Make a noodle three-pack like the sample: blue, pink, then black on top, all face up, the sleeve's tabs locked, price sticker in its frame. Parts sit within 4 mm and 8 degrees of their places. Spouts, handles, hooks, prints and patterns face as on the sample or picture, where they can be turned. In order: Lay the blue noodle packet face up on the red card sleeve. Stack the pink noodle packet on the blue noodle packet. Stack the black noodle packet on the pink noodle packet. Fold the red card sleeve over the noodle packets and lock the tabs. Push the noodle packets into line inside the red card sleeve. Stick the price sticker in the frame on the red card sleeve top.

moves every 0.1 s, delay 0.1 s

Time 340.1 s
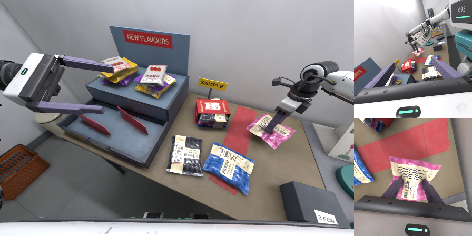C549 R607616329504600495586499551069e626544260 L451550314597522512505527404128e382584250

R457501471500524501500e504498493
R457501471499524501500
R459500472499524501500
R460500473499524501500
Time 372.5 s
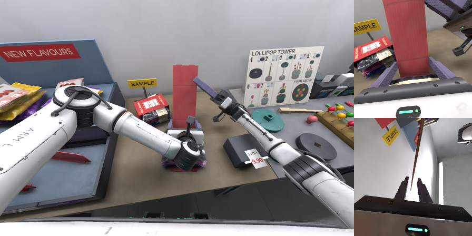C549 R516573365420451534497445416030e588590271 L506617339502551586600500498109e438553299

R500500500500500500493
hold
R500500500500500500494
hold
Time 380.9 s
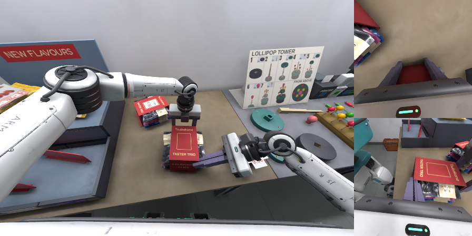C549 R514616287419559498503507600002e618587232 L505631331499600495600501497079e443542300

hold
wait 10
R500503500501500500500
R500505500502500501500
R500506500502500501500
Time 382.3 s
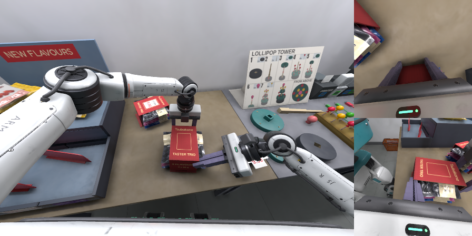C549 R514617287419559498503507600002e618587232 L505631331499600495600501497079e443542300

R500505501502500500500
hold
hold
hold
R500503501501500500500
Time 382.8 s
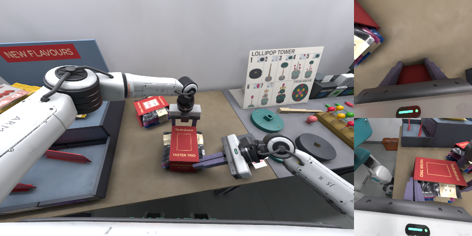C549 R514618287419559499503505600002e618587231 L505631332499600495600501497079e443542300

R500502501
R500501501502500500500
R500501502504500500500
R500501502504500500500
R500501503504500500500
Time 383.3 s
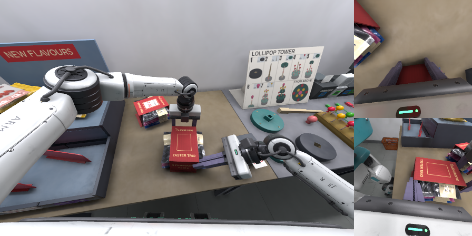C549 R514618286419559500503503600002e618587231 L505631331499600495600501497079e443542300

R500501504
R500501505
R500501506
R500502506
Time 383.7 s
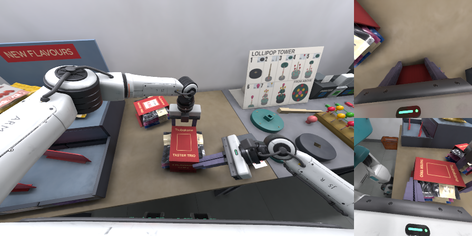C549 R514618287419559501502502600002e618587231 L505631332499600495600501497079e443542300

hold
R500503504
R500504503
L500501500500500500500
R500505502
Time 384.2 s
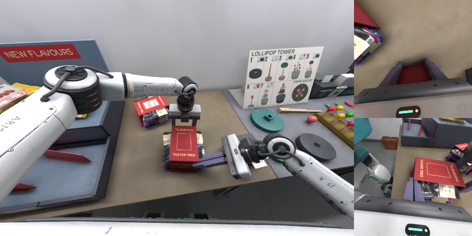C549 R514618287419559501502502600002e618587231 L505631332499600495600501497079e443542300

hold
hold
R500505503
hold
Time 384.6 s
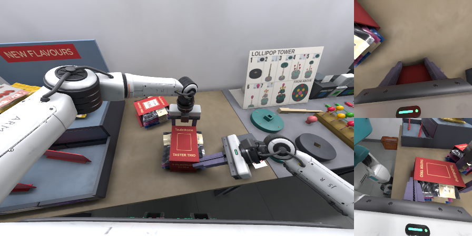C549 R514618287419559501502501600002e618587231 L505631332499600495600501497079e443542300

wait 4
R500503503
R500502503
R500501504
R500501505
R500501506
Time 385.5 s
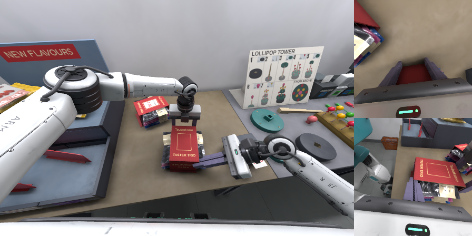C549 R514618287419559501502501600002e618587231 L505631331499600495600501497079e443542300

hold
R500501504
R500501505
R500502504
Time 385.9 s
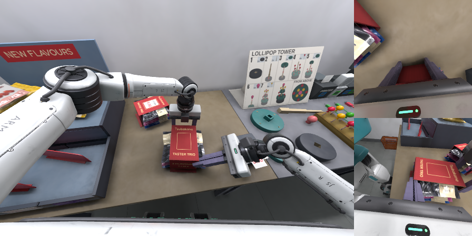C549 R514618288419559501502501600002e618587231 L505631332499600495600501497079e443542300

hold
R500503503
R500503502
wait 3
R500503502
hold
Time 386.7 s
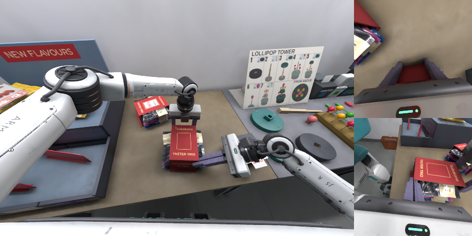C549 R514618288419559501502501600002e618587231 L505631332499600495600501497079e443542300

L500500499501500500540
R500504502 L501500501504500499540
R500504501 L501500504508500499540
R500505501 L501500505509500499540
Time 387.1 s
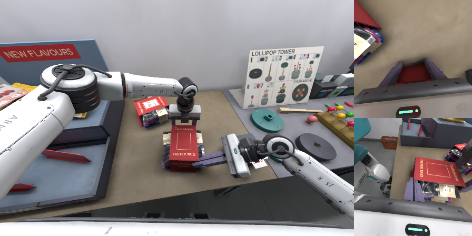C549 R514618288419559501502501600002e618587231 L505631332500600499600500498079e442541300

R500506501 L501501504508500499540e496491501
L500501502505500500528
L499500502502500500500
L500500500
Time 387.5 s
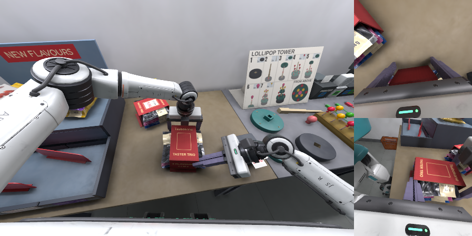C549 R514619288419558501502500600002e618588231 L505631334500600509600500498128e440538300

R500505501 L500500498
R500504501 L500500495
R500502501 L500500492
R500501501 L500500492
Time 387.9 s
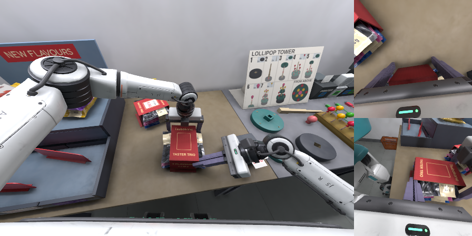C549 R514619288419558501502500600002e618587231 L505631332500600509600500498128e440537300

R500500501 L499500494
R500499501
L500501499
R500499501
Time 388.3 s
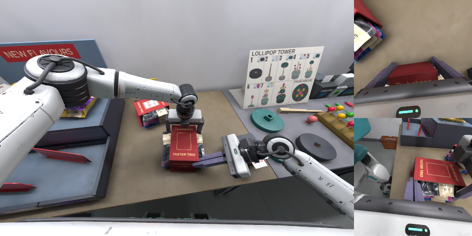C549 R514618288419559501502501600002e618587231 L505631329500600509600500498128e439537300

hold
L500500499500500500496
hold
hold
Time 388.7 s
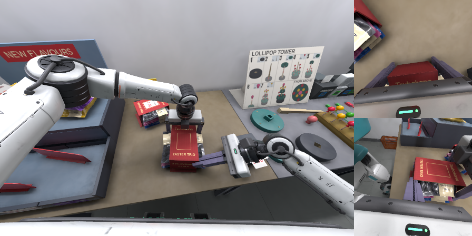C549 R514618288419559501502501600002e618587231 L505631329500600509600500498128e439537300

hold
L500500500500500500496
hold
L500500500500500500496
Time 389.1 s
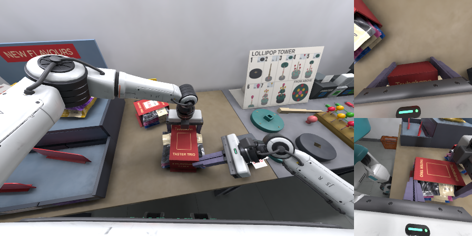C549 R514618288419559501502501600002e618587231 L505631329500600509600500498120e439537300

hold
L500500500500500500496
hold
L500500500500501500496
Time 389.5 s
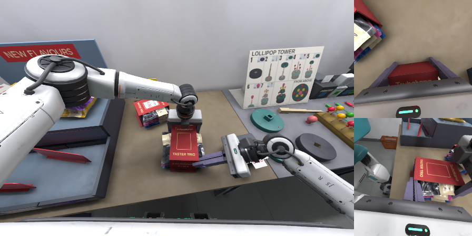C549 R514618288419559501502501600002e618587231 L505631329500600509600500498112e439537300

hold
L500500500500500500496
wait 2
R500500501502500501500
R500500501501500500510
R500500501501500500508
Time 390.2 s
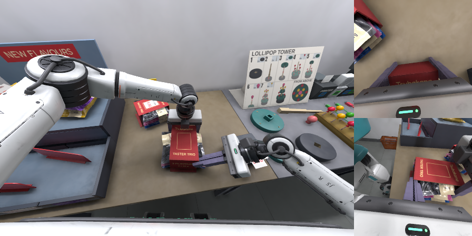C549 R514618288419559502502501600002e618587231 L505631329500600509600500498109e439537300

hold
R500500500
hold
hold
hold
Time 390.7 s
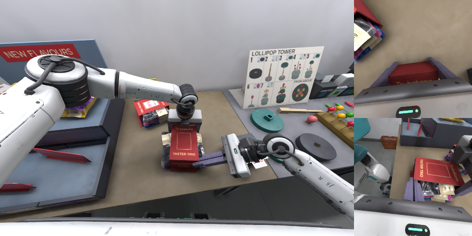C549 R514618288419559502503501600002e618587231 L505631329500600509600500498109e439537300

hold
hold
hold
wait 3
R504500500
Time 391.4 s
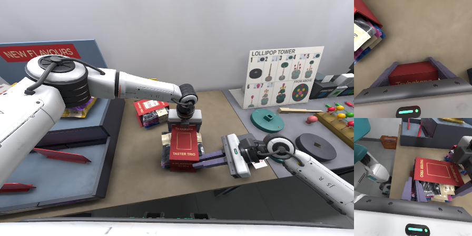C549 R514618288419559502502500600010e618587231 L505631329500600509600500498109e439537300

R509500499e503497494
R514500499
R518500499
R521498499
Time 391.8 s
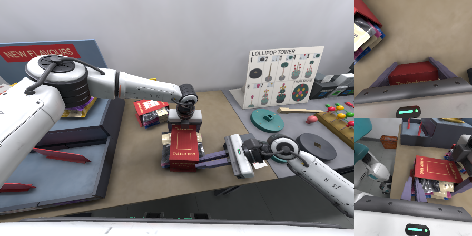C549 R518618288419559502502500600010e619586228 L505631329500600509600500498109e439537300

R521496497
R519489494
R515482491
R510484492
